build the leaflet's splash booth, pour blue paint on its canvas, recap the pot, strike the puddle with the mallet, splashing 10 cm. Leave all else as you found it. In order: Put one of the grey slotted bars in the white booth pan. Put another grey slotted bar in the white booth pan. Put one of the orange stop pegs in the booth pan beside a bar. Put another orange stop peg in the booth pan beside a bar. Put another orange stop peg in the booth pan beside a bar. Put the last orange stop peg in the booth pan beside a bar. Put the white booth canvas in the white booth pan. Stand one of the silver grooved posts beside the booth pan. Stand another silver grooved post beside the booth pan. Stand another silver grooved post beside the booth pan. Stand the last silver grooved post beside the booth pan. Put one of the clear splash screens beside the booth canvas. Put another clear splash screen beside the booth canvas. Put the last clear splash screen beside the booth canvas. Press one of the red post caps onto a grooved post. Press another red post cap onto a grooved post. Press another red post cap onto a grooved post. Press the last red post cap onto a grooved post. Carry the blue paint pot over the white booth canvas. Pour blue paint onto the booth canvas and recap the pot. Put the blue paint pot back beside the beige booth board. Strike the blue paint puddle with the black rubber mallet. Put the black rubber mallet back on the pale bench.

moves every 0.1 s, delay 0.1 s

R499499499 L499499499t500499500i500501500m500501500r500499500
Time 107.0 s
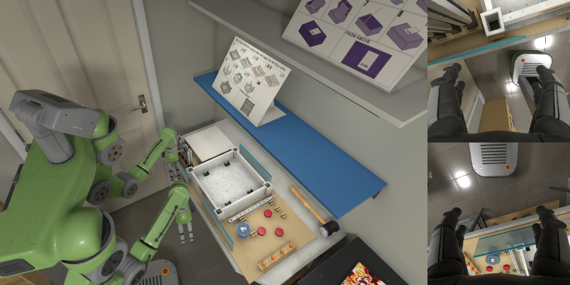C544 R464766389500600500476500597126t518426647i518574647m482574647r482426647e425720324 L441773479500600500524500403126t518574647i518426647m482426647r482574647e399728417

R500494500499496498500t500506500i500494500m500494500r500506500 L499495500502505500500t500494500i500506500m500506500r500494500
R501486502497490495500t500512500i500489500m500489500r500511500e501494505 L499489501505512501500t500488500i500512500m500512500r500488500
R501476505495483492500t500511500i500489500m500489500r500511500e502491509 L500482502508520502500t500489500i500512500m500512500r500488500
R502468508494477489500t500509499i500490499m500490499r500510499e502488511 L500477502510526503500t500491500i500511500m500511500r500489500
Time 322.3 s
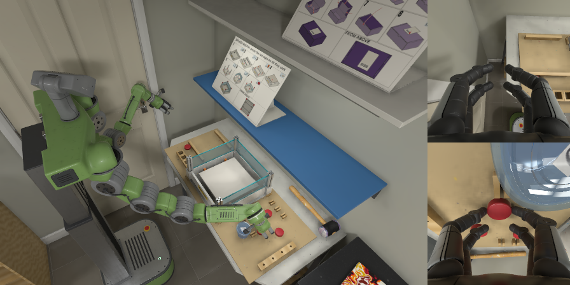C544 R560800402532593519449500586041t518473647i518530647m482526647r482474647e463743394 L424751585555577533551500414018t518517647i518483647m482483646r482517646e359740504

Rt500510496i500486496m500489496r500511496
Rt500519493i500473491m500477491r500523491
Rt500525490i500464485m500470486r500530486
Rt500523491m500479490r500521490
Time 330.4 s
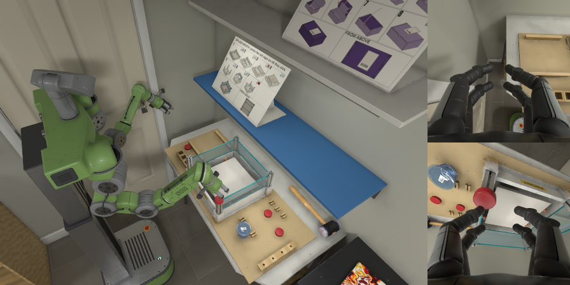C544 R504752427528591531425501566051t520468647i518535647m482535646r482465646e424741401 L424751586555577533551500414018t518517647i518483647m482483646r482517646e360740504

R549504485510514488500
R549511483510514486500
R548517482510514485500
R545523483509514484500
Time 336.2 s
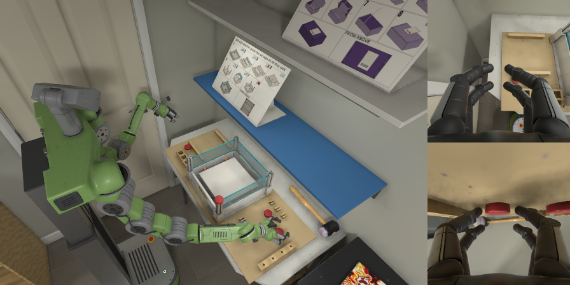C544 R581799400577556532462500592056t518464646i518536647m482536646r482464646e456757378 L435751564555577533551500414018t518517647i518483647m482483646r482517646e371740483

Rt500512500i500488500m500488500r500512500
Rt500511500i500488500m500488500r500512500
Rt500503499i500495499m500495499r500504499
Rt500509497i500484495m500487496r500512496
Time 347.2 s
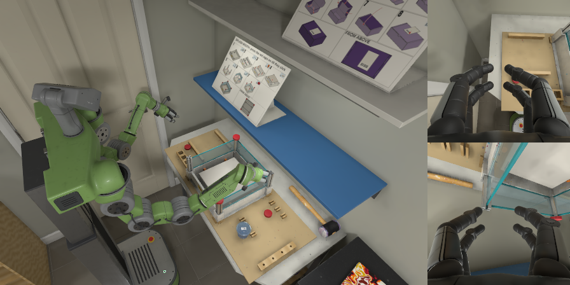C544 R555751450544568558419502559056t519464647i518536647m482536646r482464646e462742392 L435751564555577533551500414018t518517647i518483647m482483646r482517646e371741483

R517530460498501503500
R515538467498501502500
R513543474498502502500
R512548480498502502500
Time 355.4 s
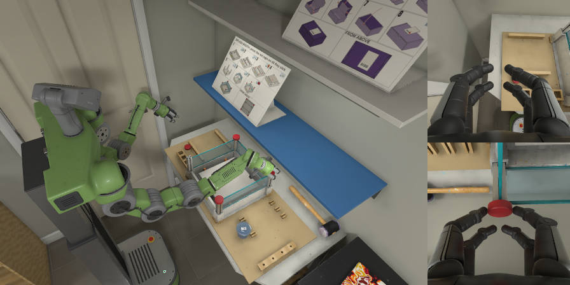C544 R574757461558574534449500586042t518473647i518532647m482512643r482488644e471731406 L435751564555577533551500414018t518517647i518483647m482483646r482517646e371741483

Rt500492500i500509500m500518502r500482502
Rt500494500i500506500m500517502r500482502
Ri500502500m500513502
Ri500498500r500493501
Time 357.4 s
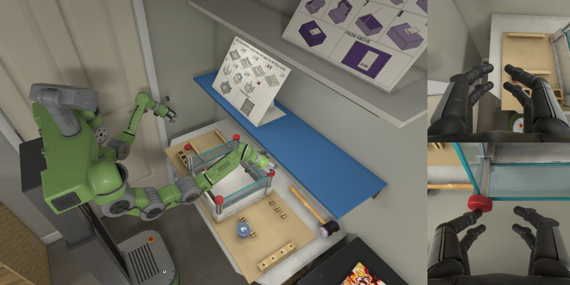C544 R570755469561573532450504586054t516464646i518534647m482534647r482466646e469730411 L434751564556576533551500414018t518517647i518483647m482483646r482517646e371741483

R500504500t505505501 L505506498506509506500t500514500i500486500m500486500r500514500
R501496499t505506500 L506510497510515509500t500516500i500484500m500484500r500516500
R500489499 L505512495514520512500
R498489499 L504513494516523513500i500493500r500507500
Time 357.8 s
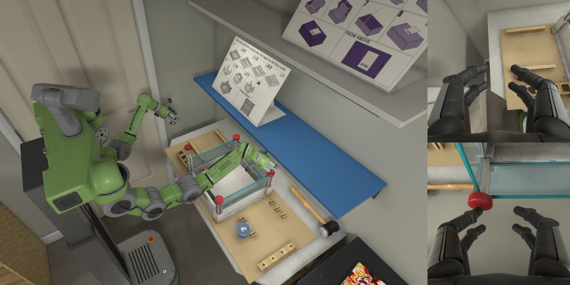C544 R570754469559574532449502586053t519465647i518534647m482534647r482466646e470729411 L436753564553578532539511409043t518531647i518471646m482471646r482529646e372742483

Rt499499500 L503513494516524514500
Rt498497500 L504513494516524514500
L505513496517524514500
Rt498498500 L506514496517524514500
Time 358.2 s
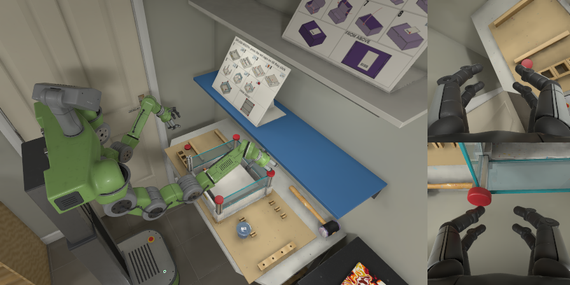C544 R570751469558574534449500586050t520468647i518534647m482534647r482466646e470728411 L438759562549581533501538407055t518536647i518464646m482464646r482536646e373745482

L506514497516524514500
L505514496516524514500
L504513496516524514500
L504513494516524514500
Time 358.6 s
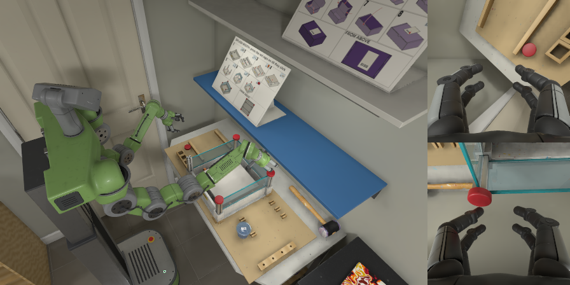C544 R570751469557574534449500586051t518467647i518534647m482534647r482466646e470728411 L441766561544582537460554426056t518536647i518464646m482464646r482536646e374749481

L504513494516524514500
L505515493516524514500
L505515492516524514500
L505515491516524515500
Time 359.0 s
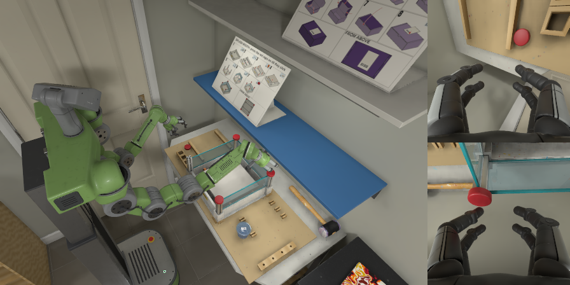C544 R570751469558574534449500586051t518467647i518534647m482534647r482466646e470728411 L443772559541582541428556460056t518536647i518464646m482464646r482536646e374753478

L506516491516524515500
L507516491516524514500
L507516491516524514500
L508515490516524514500
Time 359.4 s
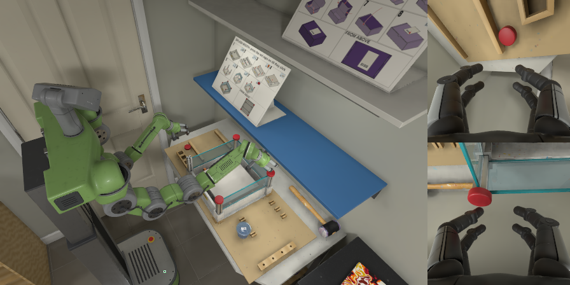C544 R570751469558574534449500586051t518467647i518534647m482534647r482466646e470728411 L446779555538580546409542502056t518536647i518464646m482464646r482536646e372757474

L509515491516524514500
L509514491516524514500
L509513492515522513500
L507510494512518510500
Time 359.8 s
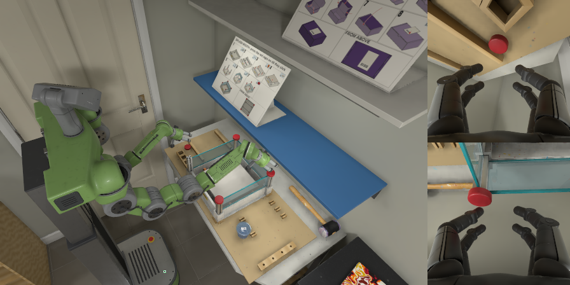C544 R570751469558574534449500586051t518467647i518534647m482534647r482466646e470728411 L450785552539577551411517542056t518536647i518464646m482464646r482536646e370761471

L505507495509513507500
L502504497505507503500
hold
hold
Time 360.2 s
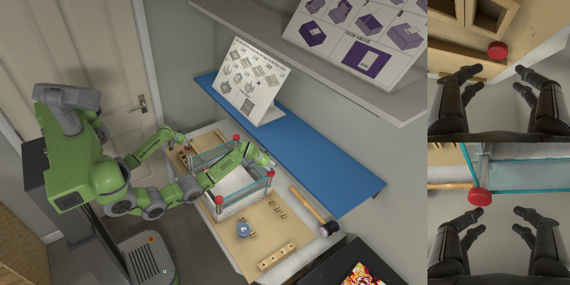C544 R570751469558574534449500586051t518467647i518534647m482534647r482466646e470728411 L452789550541574553420501560056t518536647i518464646m482464646r482536646e369762469

hold
hold
hold
R499498499
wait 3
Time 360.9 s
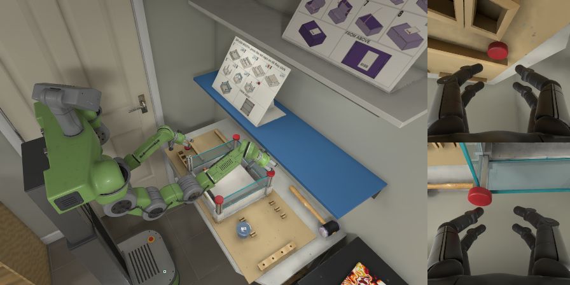C544 R570751469558574534449500586051t518467647i518534647m482534647r482466646e470727411 L452789550541574553420501560056t518536647i518464646m482464646r482536646e369762469

L502509500500500501500
L505519501500501501500
L505523502
L503522503
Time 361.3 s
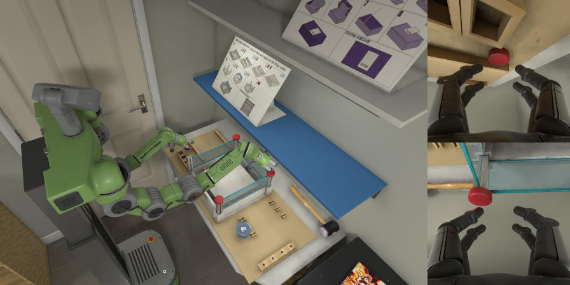C544 R570751469558574534449500586051t518467647i518534647m482534647r482466646e470727411 L454794550541575553421500561056t518536647i518464646m482464646r482536646e370763469

L501513502
L500503500501500500500
R498499499 L499500499
Lt500497500i500503500m500502500r500497500
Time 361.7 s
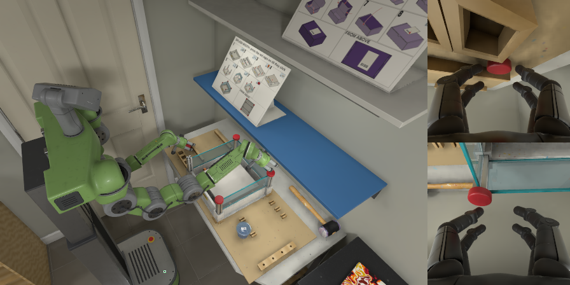C544 R570751469558574534449500586051t518467647i518534647m482534647r482466646e470727411 L455799551541574553421500561056t518536647i518464646m482464646r482536646e370764469

Lt500492500i500508500m500508500r500492500
Lt500488500i500512500m500511500r500488500
Lt500488500i500512500m500512500r500488500
Lt500495500i500507500m500504500r500495500
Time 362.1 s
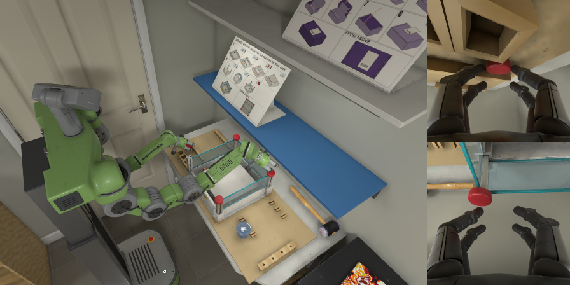C544 R570751469558574534449500586051t518467647i518534647m482534647r482466646e470728411 L455799551541574553421500561041t518527647i518470647m482472646r482527647e370764469

Lt500501499i500500499m500504500r500496500
Lt500494498i500509498m500506499r500494498
Lt500484495i500522493m500518494r500482493
L499500500t500476492i500534488m500528488r500472488
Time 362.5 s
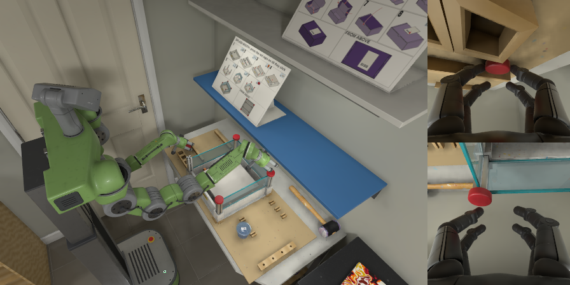C544 R570751469558574534449500586051t518467647i518534647m482534647r482466646e470728411 L455799551541574553421500561040t518525646i518469647m482479646r482520646e370764469

Lt500477491i500536486m500525488r500475488
Lt500476491i500538485m500516493r500484493
Li500536486m500512495r500488495
Lt500478491i500535487m500511495r500489495
Lt500479493i500533489m500509496r500491496
Lt500482493i500530490m500506497r500494497
L499498500t500484495i500527492m500504499r500496499
L500487499500499500500t500485495i500525493m500502499r500498499
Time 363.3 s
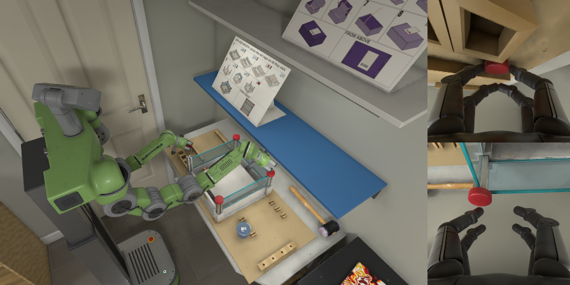C544 R570751469558574534449500586051t518467647i518534647m482534647r482466646e470728411 L455799551541574553421500561037t518523646i518470647m482494641r482505641e370764469

L501472496500498500500t500487497i500521495m500499501r500501501
L503461486500496501500t500489497i500518496m500497501r500504502
L506456476500493502500i500519495r500502501
L509456467500492501500r500502500
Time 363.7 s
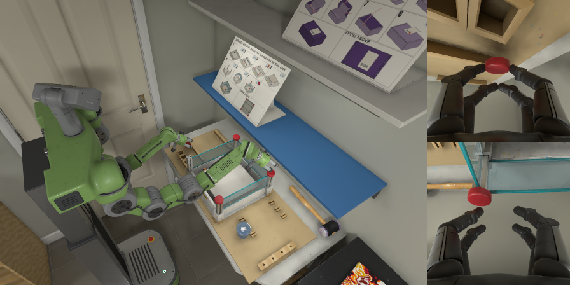C544 R570751469558574534449500586051t518467647i518534647m482534647r482466646e470728411 L455790549539575554419499559038t518524647i518470647m482492642r482507642e371762470

L510460461500492501500i500517496m500498501e513492499
L509462458499491501500t501489497r500502501e516492498
L508463457499490501500t501488496i500518495m500500499r500500501
L507463457499491500500t500487496i500520495m500502499r500498500
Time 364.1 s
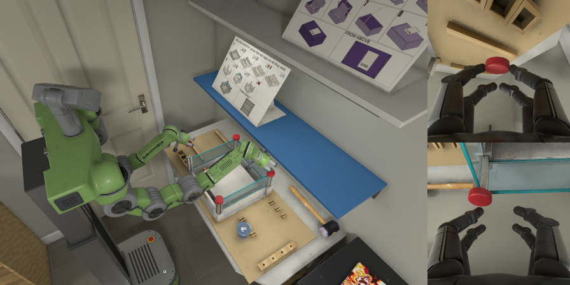C544 R570751469558574534449500586051t518467647i518534647m482534647r482466646e470728411 L459772533530575558412498548038t518524647i518470647m482490643r482509642e376759469

L506465456499491499500r500498499
L505466455499492499500m500501500
L505469453499493499500t500488496i500518495m500499500r500501500
L505477450500494499500t500489497i500518496m500498501r500502501
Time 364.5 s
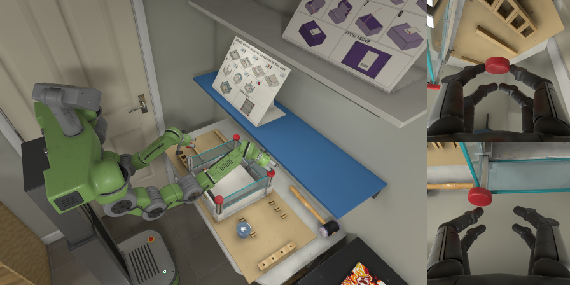C544 R570751469558574534449500586051t518467647i518534647m482534647r482466646e470727411 L461758515524575562407499537038t518524647i518470647m482491642r482508642e382752466

L505486449501494499500i500517496
L503498457500494499500i500518495r500501500
L501506469500496499500i500518496
L500506484500498500500
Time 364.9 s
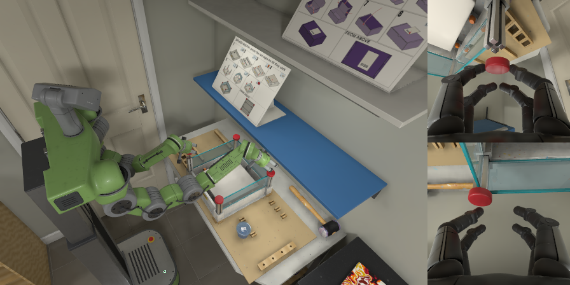C544 R570751469558574534449500586051t518467647i518534647m482534647r482466646e470727411 L463751495519574564404501528038t518524647i518470647m482490643r482509643e386747460

L499502495t500491497i500513497m500496501r500504501
Lt500493498i500510498m500493502r500507503
Li500511498
L499500500t500491498i500514497m500499501r500501501
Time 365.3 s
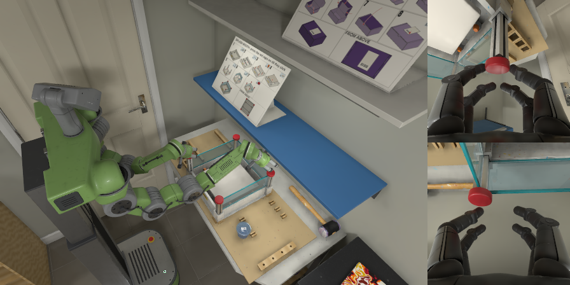C544 R570751469557574534449500586051t518467647i518534647m482534647r482466646e470727411 L463753491518574565404501526038t518525647i518470647m482487644r482512643e386747459

L498503499t500490497i500516496m500503499r500497499
L497506499t500489497i500517496m500505498r500495498
L497505498i500516496m500503499r500497499
L497504498500500501500t500490497m500501500r500499499
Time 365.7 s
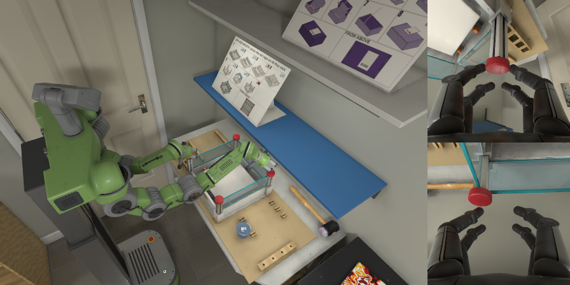C544 R570751469557574534449500586051t518467647i518534647m482534647r482466646e470727411 L463755491518574565404501526038t518525647i518470647m482487644r482512644e385747459

L498505499i500515496m500499500r500501500
R499499500 L499506500
Lt501489497i500517496m500501500r500499500
Lt501487496i500521494m500505498r500495498
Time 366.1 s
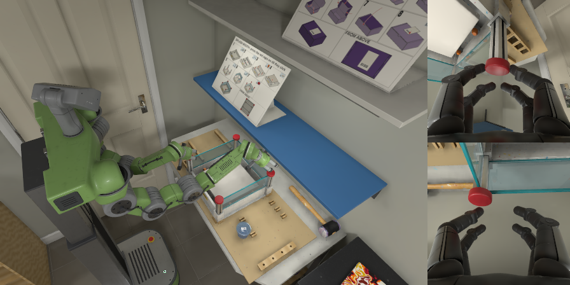C544 R570751469558574534449500586051t518467647i518534647m482534647r482466646e470727411 L463756490517574565404500526038t518524647i518470647m482487643r482512643e385748459

Lt501484495i500525493m500508497r500492497
Lt500483494i500527491m500509496r500491496
Li500526492m500506498r500495498
L498500500t500485495i500523493m500502499r500499499
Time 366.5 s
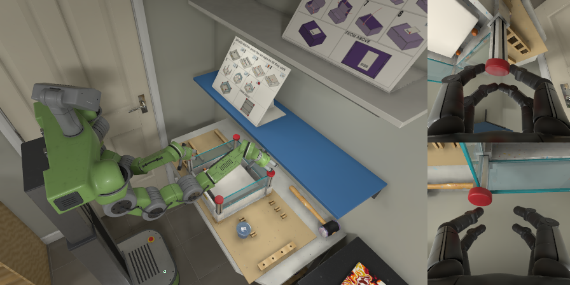C544 R570751469558574534449500586051t518467647i518534647m482534647r482466646e470727411 L463756491517574565404500526037t518524647i518470647m482493641r482506641e385748459

L497499500t501487496i500521494m500499500r500501500
L497500501t501488497i500520495m500498501r500502501
L498501500t500492498i500515497m500494503r500506503
Lt500493498i500511497m500491503r500509503
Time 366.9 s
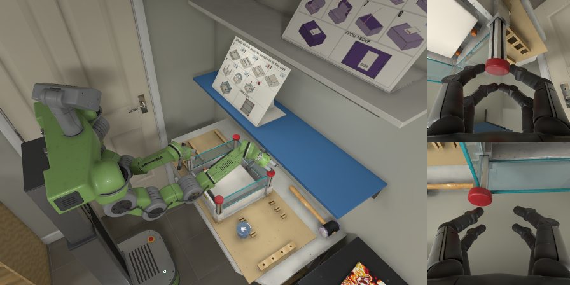C544 R570751469557574534449500586051t518467647i518534647m482534647r482466646e470727411 L462756491517574564404500527038t519524647i518470647m482492642r482507641e384748459

Li500511498
L499500500t500493498
Lt500491498i500514497m500501500r500499500
L499499500t500488496i500519495m500506498r500493498
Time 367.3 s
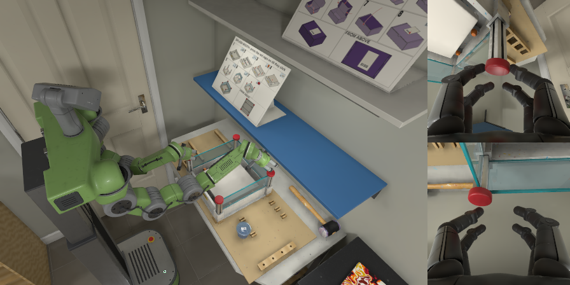C544 R570751469558574534449500586051t518467647i518534647m482534647r482466646e470727411 L462757491517574565404500526039t519525647i518470647m482484644r482515644e384748459

L499495500t500487496i500520494m500507497
L499490500t500488496i501519495m500505498
L498488500t500489497i501518496m500501500r500499500
L498488500t500490497i501517496m500498501r500502500
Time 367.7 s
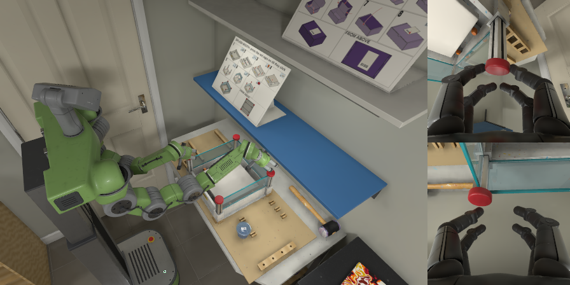C544 R570751469557574534449500586051t518467647i518534647m482534647r482466646e470727411 L462755491518574564404500527038t519524647i518470647m482490642r482509643e385747459

L499493500i501515496m500497501r500503501
L499497500t500491497i501514496m500497501r500504501
Li501514497m500497501
Li501515497m500499501r500501501
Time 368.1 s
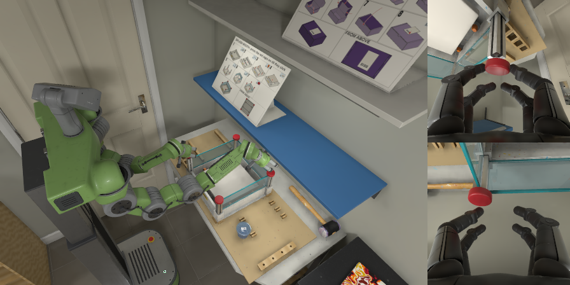C544 R570751469557574534449500586051t518467647i518534647m482534647r482466646e470727411 L462752491517574565404500526038t519525647i518470647m482487643r482512644e386746459

L499500500500500499500t500489497i501517496m500502500r500498500
L499504500499500496500t500488497i501519495m500504499r500496499
L498507501498500494500i501519495
L498508501498500495500t500489497i501517496m500501499r500499499
L498507500499500496500t500490497i501515496m500498500r500502500
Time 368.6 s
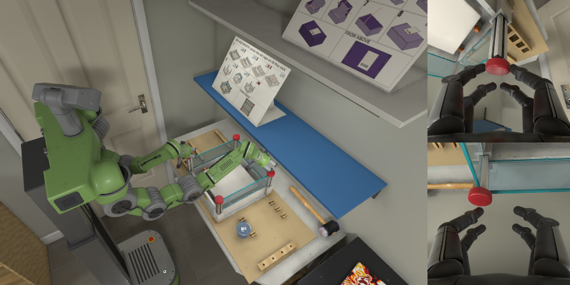C544 R570751469557574534449500586051t518467647i518534647m482534647r482466646e470727411 L462754491521574563404505526038t519524647i518470647m482489643r482510643e384748459

L498505499499500498500t500491497i501514497m500496501r500504501
L498503498t500492498i501513497m500496502
L499504498t500491498i501514497
L499505499t500489497i501517496m500502500r500498500
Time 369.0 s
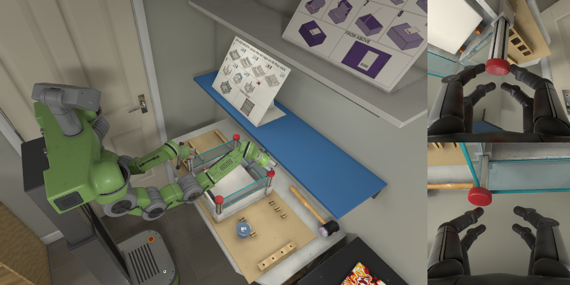C544 R570751469558574534449500586051t518467647i518534647m482534647r482466646e470727411 L462756491523575562404508526038t519525647i518470647m482487644r482512644e382749460

L499504500t500487496i502519495m500506498r500495498
Lt500490497i502515497m500502499r500499500
Li502514497m500498500r500502500
Lt500491497i502513497m500496501r500504501
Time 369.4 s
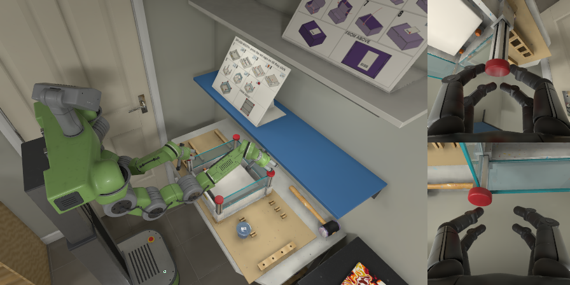C544 R570751469557574534449500586051t518467647i518534647m482534647r482466646e470727411 L462758491523575562404508526038t519525647i518471647m482490643r482510643e381750460

L499499500t500492498i502512497m500496501r500504501
L500498500i502513497r500502501
L500497501t500490497i502515496m500501500r500498500
L500499500t500489497i502517496m500503499r500496499
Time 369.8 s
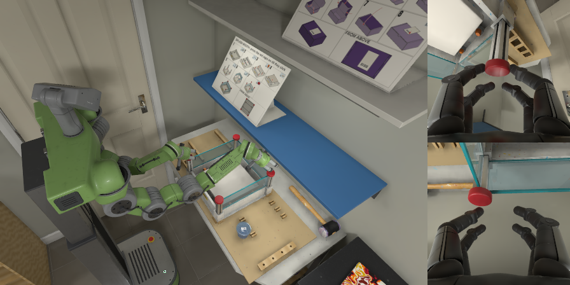C544 R570751469558574534449500586051t518467647i518534647m482534647r482466646e470727411 L462757491523575562404508526038t519525647i518470647m482485644r482514644e381750460

L499501500i502517496
L499501500i502516496r500498499
Lt499490497i502515496m500499500r500501500
Li502514497
